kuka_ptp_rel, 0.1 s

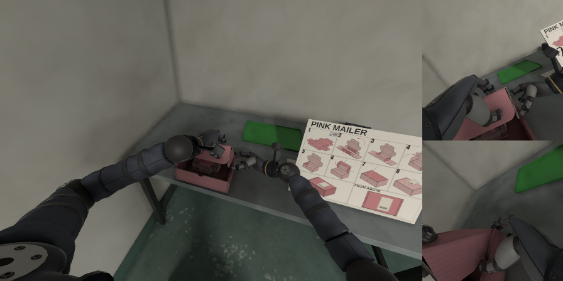R joints 40 14 -44 71 82 -41 40, 609 74 75, -23 93 -29, 95 15 -26, 81, tips 15 -1 124, 24 95 126, 6 95 126, -10 40 66, -22 39 59. L joints 40 44 -45 125 22 -68 64, 555 124 180, 35 -30 -89, -93 0 -36, 37, tips 17 -22 124, 23 -74 125, 6 -75 125, -10 -41 65, -21 -39 58. Torso joints 659. Base. Head 17 41. Camera 128 25 600, 73 23 -65, 30 -95 0

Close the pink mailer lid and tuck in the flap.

R: GRIP(66.1)
R: SET_thumb({thumb_x -1.1, thumb_y 0.4, thumb_z -0.2})
L: PTP_REL {A1 -3.22, A2 0.15, A3 -0.53, A4 1.46, A5 -7.26, A6 1.70, A7 1.50}
L: GRIP(38.8)
L: SET_thumb({thumb_x -0.1, thumb_y 0.9, thumb_z 0.1})
L: SET_middle({middle_x 0.0, middle_y 1.1, middle_z -0.5})
